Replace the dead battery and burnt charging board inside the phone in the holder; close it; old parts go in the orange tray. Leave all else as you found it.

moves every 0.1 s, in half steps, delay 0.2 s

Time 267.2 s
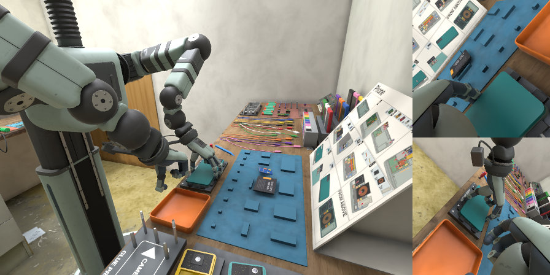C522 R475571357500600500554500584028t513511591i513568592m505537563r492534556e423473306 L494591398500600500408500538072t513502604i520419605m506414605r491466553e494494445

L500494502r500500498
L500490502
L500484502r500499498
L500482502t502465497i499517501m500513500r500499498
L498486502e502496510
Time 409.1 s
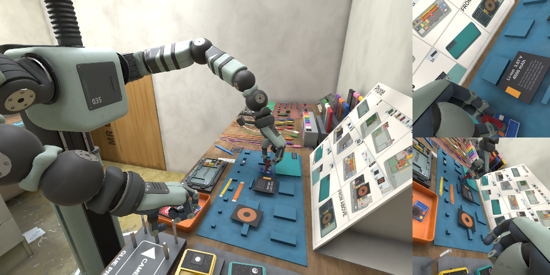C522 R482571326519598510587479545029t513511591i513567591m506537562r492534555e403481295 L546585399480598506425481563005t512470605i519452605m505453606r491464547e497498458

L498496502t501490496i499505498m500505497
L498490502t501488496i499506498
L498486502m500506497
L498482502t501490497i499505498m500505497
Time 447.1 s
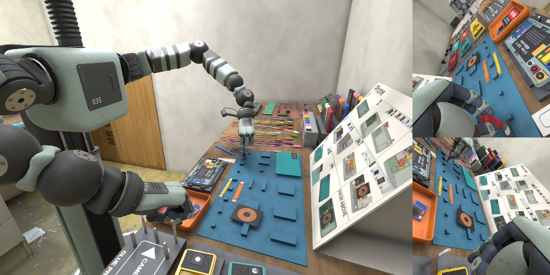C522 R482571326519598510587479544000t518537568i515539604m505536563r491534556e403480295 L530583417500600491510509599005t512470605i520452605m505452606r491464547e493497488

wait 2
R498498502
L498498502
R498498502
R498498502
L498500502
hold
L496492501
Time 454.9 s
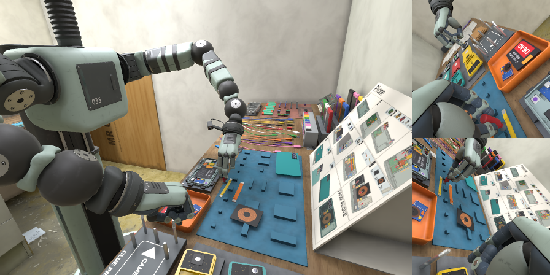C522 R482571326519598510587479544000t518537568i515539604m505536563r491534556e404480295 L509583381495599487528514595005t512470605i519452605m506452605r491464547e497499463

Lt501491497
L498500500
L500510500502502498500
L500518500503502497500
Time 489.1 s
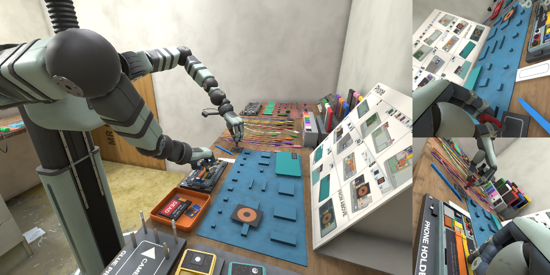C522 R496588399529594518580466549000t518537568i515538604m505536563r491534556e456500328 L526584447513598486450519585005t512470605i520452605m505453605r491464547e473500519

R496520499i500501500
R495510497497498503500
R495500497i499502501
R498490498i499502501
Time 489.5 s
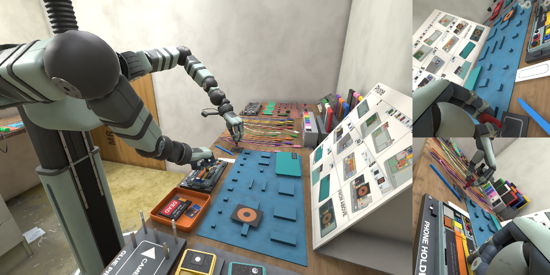C522 R496588399529594518580466549000t518536568i515538604m505536563r491534556e456500328 L526584447513598486450518585005t512470605i520452605m505453605r491464547e473500519

R496482499i499504501
R484486504i499503501
R475498508i500501500e500508498
R479512507
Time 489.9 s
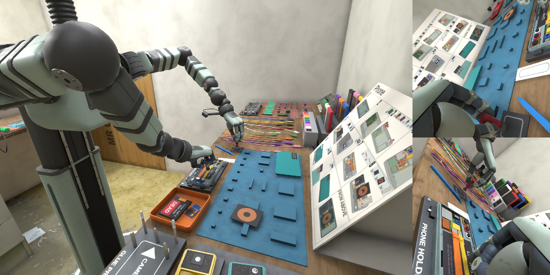C522 R495586399528594517580467550000t518537568i514540605m505536563r491534556e456498328 L527584447513598486450518585005t512470605i520452605m505453605r491464547e473500519

R490520502
R498522500i500499500
R498522498i500498500
Ri500500501
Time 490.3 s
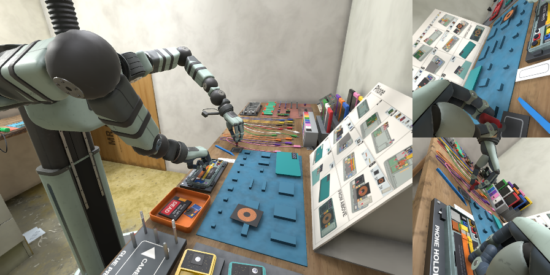C522 R493588400528594518580466550000t518537568i515539604m505536563r491534556e456501328 L526584447513598486450519585005t512470605i520452605m505453605r491464547e473500519

Ri500502501
R498512498
R498500498
R498490498
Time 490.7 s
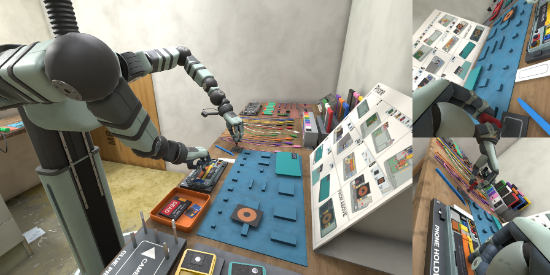C522 R493588400529594518580466550000t518537568i515540604m505536563r491534556e456501328 L526584447513598486450518585005t512470605i520452605m505453605r491464547e473500519

R498482498
R492474494
R484472485 L496496499
R466480461
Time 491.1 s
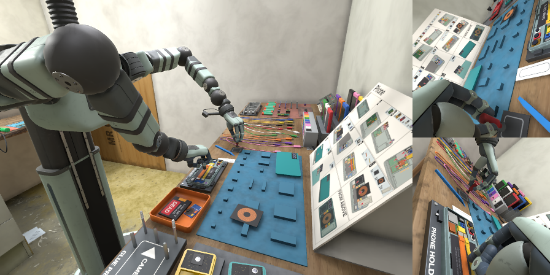C522 R493585400528595517580467550000t518537568i515541605m505536563r491534556e455498327 L527584447513598486450518585005t512470605i520452605m505453605r491464547e473500519

R454496441e461506437
R459516448
R472530469
R487532489
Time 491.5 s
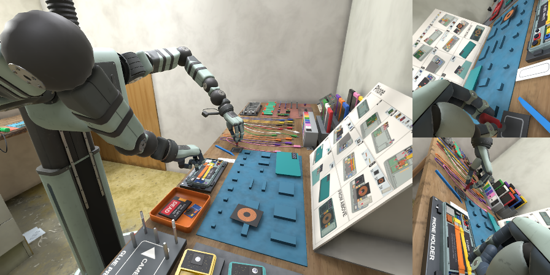C522 R485584390528594517580467550000t518537568i515541605m505536563r491534556e449498317 L526584447513598486450518585005t512470605i520452605m505453605r491464547e473500519

R495526497
R498520500
R498524498
R498526498
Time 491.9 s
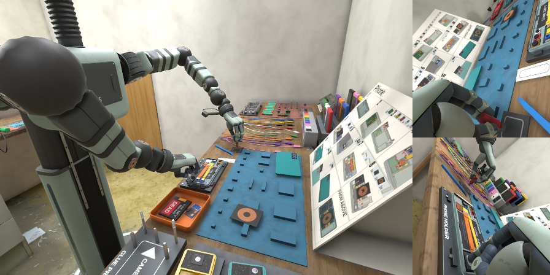C522 R484588389529594518580466550000t518537568i515539604m505536563r491534556e448503316 L526584447513598486450519585005t512470605i520452605m505453605r491464547e473500519

R496524499
R496514499i499501500
R498502498i499501500
R498492498
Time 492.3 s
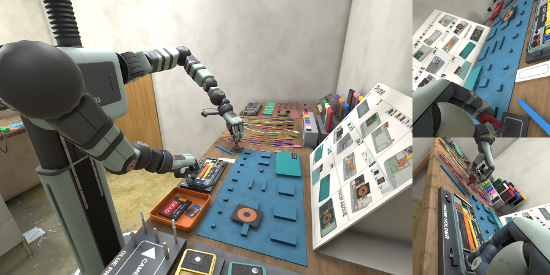C522 R484588389529594518580466549000t518537568i514540605m505536563r491534556e448504316 L526584447513598486450518585005t512470605i520452605m505453605r491464547e473500519

R498484498i499501501
R496484499i500499500
Ri500499500
hold
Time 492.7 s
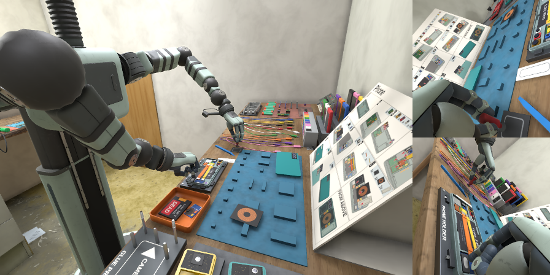C522 R484586389528594517580467550000t518537568i514541605m505536563r491534556e448500316 L527584447513598486450518585005t512470605i520452605m505453605r491464547e473500519

hold
R502484498 L494510499498500492500
R504468491 L487518499495502487500
R511462467500502502500 L488520501
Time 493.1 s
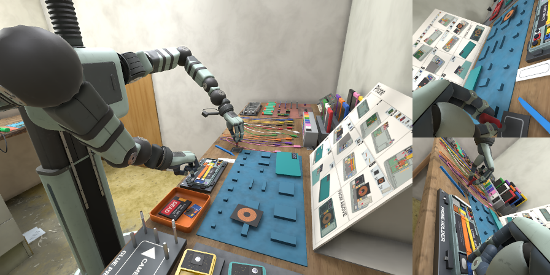C522 R484585389528594517580467550000t518537568i514540605m505536563r491534556e448499316 L526585447515598486450520585005t512470605i520452605m505453605r491464547e473501520

R513464440498502502500 L494514499
R507472416499502504500 L497508497
R499482404499504504500 L499500496
R489486400497504505500e428472453 L498492498
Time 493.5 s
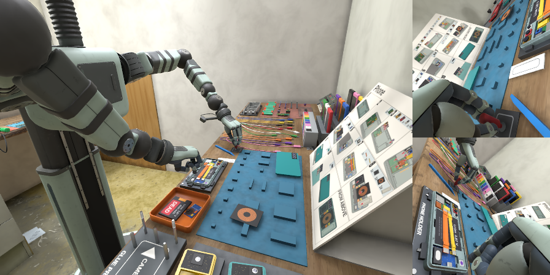C522 R487578378526595516581469549000t518537568i514540605m505536563r491534556e440488311 L525588447519597484452523585005t512470605i520452605m505453605r491464547e473503520

R482486404497504505500e424476456 L498484500
R481486406497504505500e424478462 L498474500
R484486405497504505500e428480471 L496474501
R490488402497504505500e433480478 L498482498
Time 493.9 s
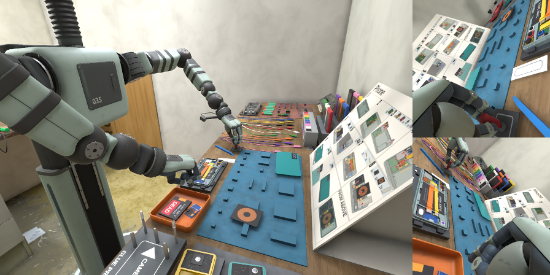C522 R484575357524596514584473547000t518537568i514540605m505536563r491534556e424483301 L525586447518597484452523585005t512470605i520452605m505453605r491464547e472502521

R494488401497504505500e443482484 L498492500
R497488404497504507500e450486489
R497488415497504505500
R495490435497504503500 L498500500
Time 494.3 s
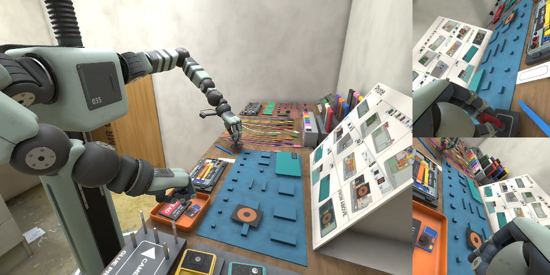C522 R483572336520597512586477545000t518537568i514540605m505536563r491534556e410479297 L525583446519597484452523585005t512470605i520452605m505453605r491464547e471501522

R496492458
R497496480498500502500
hold
hold
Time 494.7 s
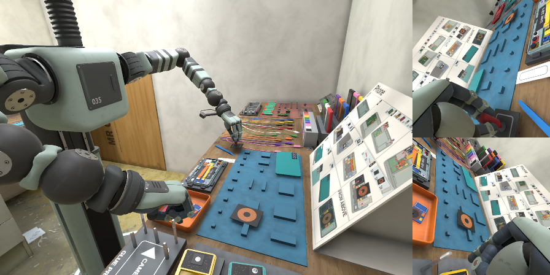C522 R482571326519598510587479544000t518537568i514540605m505536563r491534556e406478297 L525583446519597484452523585005t512470605i520452605m505453605r491464547e471502522

hold
R498498500
L498496500
L495486497
L490478490
L471480472500500502500
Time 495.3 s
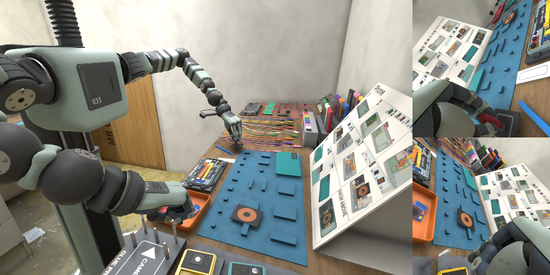C522 R482571326518598510587479545000t518537568i514540605m505536563r491534556e406478297 L525583446518597484452523585005t512470605i520452605m505453605r491464547e470501522

L452488451503500503500
L438494436503500505500
L433498429502500508500
L430500428502500508500
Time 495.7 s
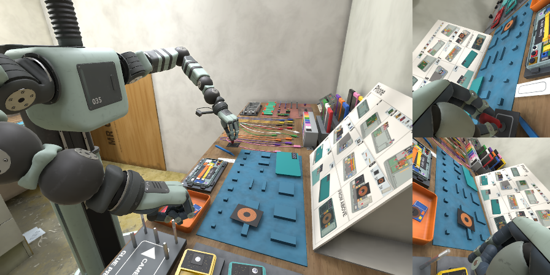C522 R482571326518598510587479545000t518537568i514540605m505536563r491534556e406478297 L518580439517597485451521585005t512470605i520452605m505453605r491464547e473499519

L430500428502500508500t503490497i499507497m500503498e545492453
L435500433501500506500e546494442
L445504441501500506500t502491498i499506498
L462510461t502491497
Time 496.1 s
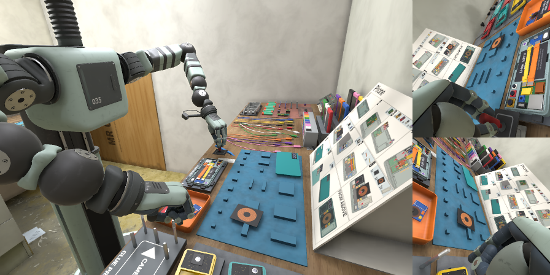C522 R482571326518598510587479545000t518537568i514540605m505536563r491534556e406478297 L504580424512598487450517585005t512470605i520452605m505453605r491464547e482497509

L478514485m500502499
L489510498
hold
hold
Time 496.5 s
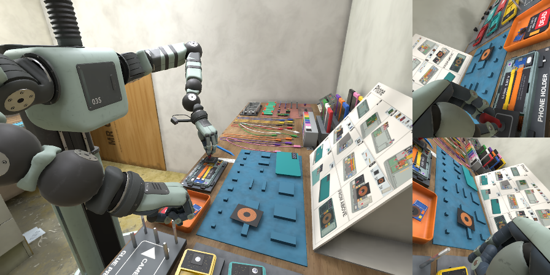C522 R482571325518598510587479545000t518537568i514540605m505536563r491534556e406478297 L497582417510599488450516585005t512469605i520452605m505452605r491464547e486497503

hold
hold
hold
L500500502
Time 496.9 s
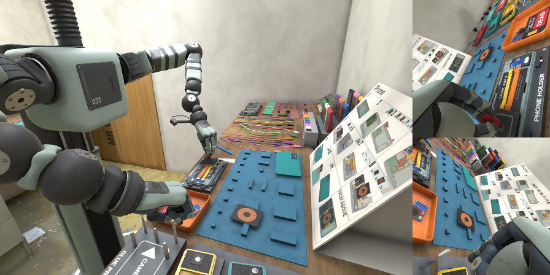C522 R482571326518598510587479545000t518537568i514540605m505536563r491534556e406478297 L497582417510599487450516585005t512469604i520452605m505452605r491464547e486497503

hold
L498500502
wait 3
L498498502498500500500
L498498502496502501500
L498502502
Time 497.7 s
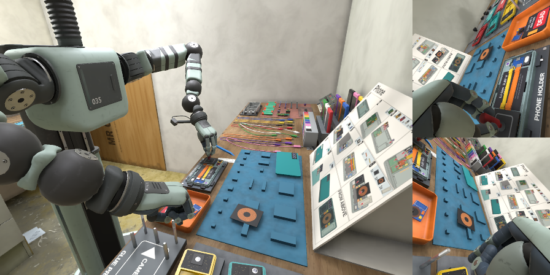C522 R482571326518598510587479545000t518537568i514540605m505536563r491534556e406478297 L497582417510599487450516585005t512469604i520452605m505452605r491464547e486497504

L498506500
L498506500
L500504500
hold
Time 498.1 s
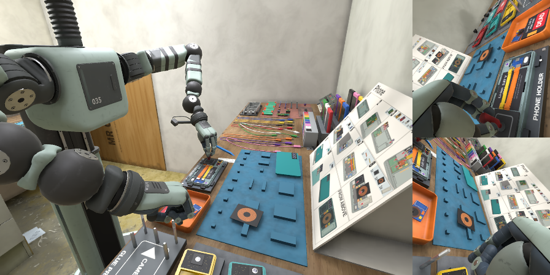C522 R482571326518598510587479545000t518537568i514540605m505536563r491534556e406478297 L497583417509599485451517585005t512469604i520451605m505452605r491464547e486499504

hold
L498500502
hold
hold
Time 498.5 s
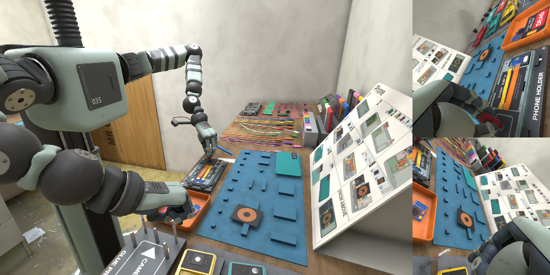C522 R482571326518598510587479545000t518537568i514540605m505536563r491534556e406478297 L497584417509599486451517585005t512469604i520451605m505452605r491464547e486499504

hold
L495502505488500494500
L492504510476500487500
L491504514472500484500
L491504516469500482500t502491498i498508497m500504499
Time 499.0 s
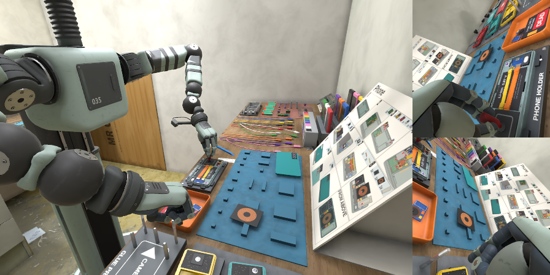C522 R482571325518598510587479545000t518537568i514540605m505536563r491534556e406478297 L497584417512597480451523584005t512469604i520451605m505452605r491464547e483504509

L491506516469500482500t502490497i498509496m500505498
L491508516471500482500i498510496m500506498
L491508516471500482500
L493506514474500483500
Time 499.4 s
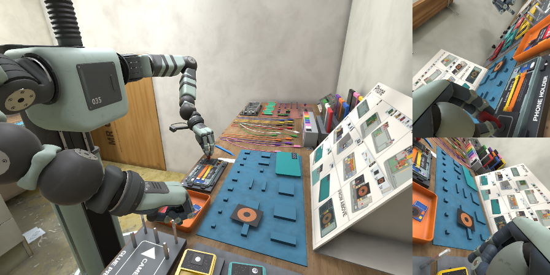C522 R482571326518598510587479545000t518537568i514540605m505536563r491534556e406478297 L496584419523589460455546577004t512468604i521450606m505451606r491464547e477515515

L496504509483500489500t501489496m500504498
L498500502
L500492498502500500500
L499484496507500505500t501490497i498507497m500503499
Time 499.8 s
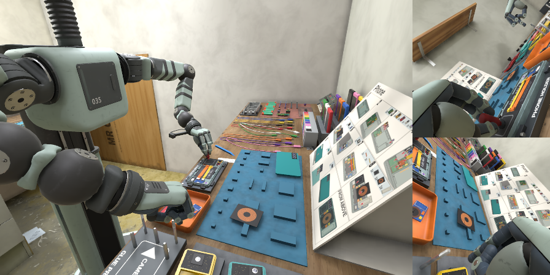C522 R482571326518598510587479545000t518537568i514540605m505536563r491534556e406478297 L495585421531579448460561569004t512469605i520452605m505453605r491464547e475520516

L499478494512500508500t501492498i498506498m500502499
L501478494516500509500
L502484498512500508500t502491497
L500492500505500503500
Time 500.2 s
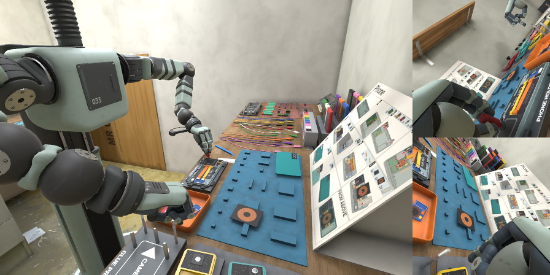C522 R482571326518598510587479545000t518537568i514540605m505536563r491534556e406478297 L495582420528584453458555572005t512470605i520452605m505452605r491464547e475515517

L498498500
hold
L500498500500500500500
L511498504507496505500
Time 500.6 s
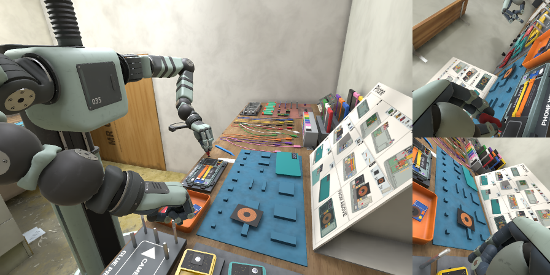C522 R482571326518598510587479545000t518537568i514540605m505536563r491534556e406478297 L496580420526586456457551574005t512470605i520452605m505452605r491464547e475514518

L526498506515492511500
L537498508522490515500
L543498511524488517500
L546498512526488517500e521450477
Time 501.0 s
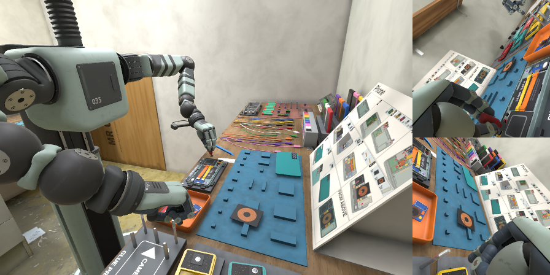C522 R482571326518598510587479545000t518537568i514540605m505536563r491534556e406478297 L501581421522591466450541577005t512470605i520452605m505452605r491464547e476509517

L544498513526486517500e525450468
L540504511524486517500t502490497m500503499e529456458
L533512509522488515500t502491497
L520518506514494509500m500502499
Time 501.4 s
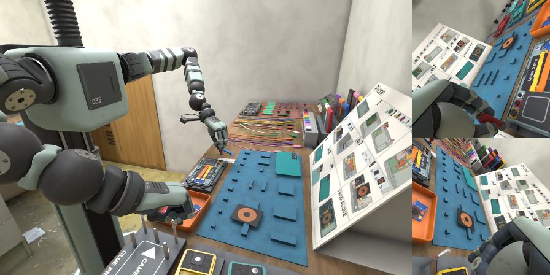C522 R482571326518598510587479545000t518537568i514540605m505536563r491534556e406478297 L510581424513598485439520577005t512470605i520452605m505452605r491464547e481499510

L509522504
L501516504
Li499506498
hold
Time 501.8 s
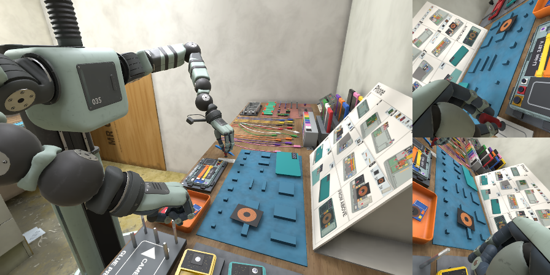C522 R482571326518598510587479545000t518537568i514540605m505536563r491534556e406478297 L513585425509599491436512576005t512470604i520452605m505452605r491464547e484497506

hold
hold
hold
L500508502498500498500
L501518504
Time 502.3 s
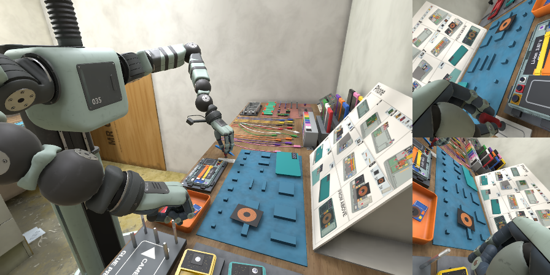C522 R482571326518598510587479545000t518537568i514540605m505536563r491534556e406478297 L513585425509599491437513576005t512469604i520452605m505452605r491464547e484498506

L501520504498498500500
L498516502
L498510500
L498502502
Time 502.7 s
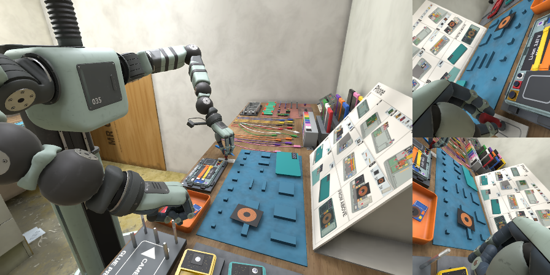C522 R482571326518598510587479545000t518537568i514540605m505536563r491534556e406478297 L514588426509599490436514576005t512469604i520452605m505452605r491464547e485500506

L498496502t502491497i498507497m500503499
L498488502t502489497i498508497m500504499
L498478500t501492498i498506498m500503499
L496472501m500502499
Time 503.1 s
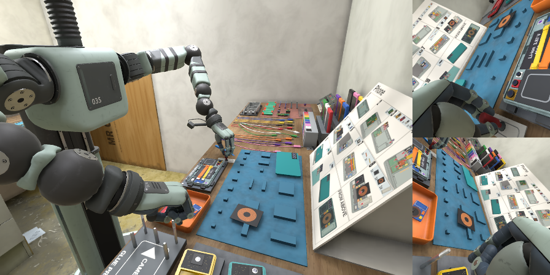C522 R482571326518598510587479545000t518537568i514540605m505536563r491534556e406478297 L514588426509599490436514575005t512469604i520452605m505452605r491464547e485500506

L496480501
hold
hold
hold
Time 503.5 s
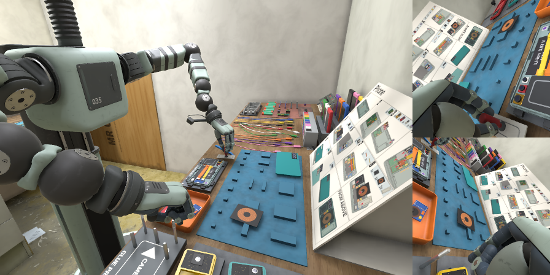C522 R482571326518598510587479545000t518537568i514540605m505536563r491534556e406478297 L513584426509599490436514575005t512470605i520451605m506452605r491464547e484497507

L496486499
L490472490500502500500
L475472465
L458482440500504500500
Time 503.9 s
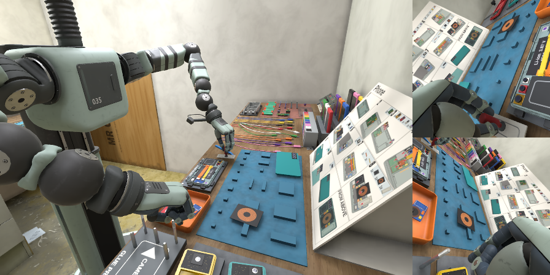C522 R482571326518598510587479545000t518537568i514540605m505536563r491534556e406478297 L513583425509599490436514575005t512470605i520451605m506452605r491464547e483496507

L445492422498506500500e539492428
L441498413498506500500e542498413
L438500410498504500500e541496394
L439500411498504500500e534492388
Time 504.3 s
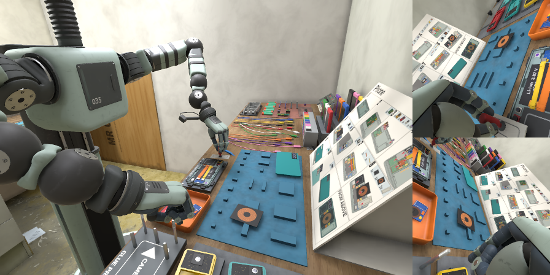C522 R482571326518598510587479545000t518537568i514540605m505536563r491534556e406478297 L504579412509599489438514578005t512470605i519451605m506452605r491464547e491493493

L438498416498506500500e524494388
L444502427e514498398
L462510451498502500500
L480516476
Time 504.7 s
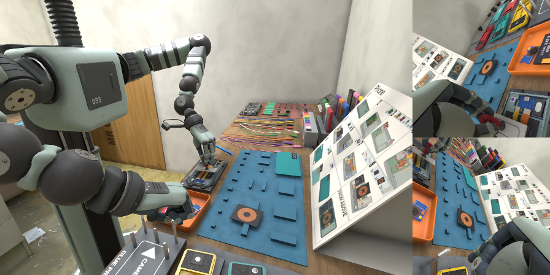C522 R482571326518598510587479545000t518537568i514540605m505536563r491534556e406478297 L492579393508599487441515580005t512470605i519451605m506452605r491464547e496492469

L493512495
L498504502
hold
hold
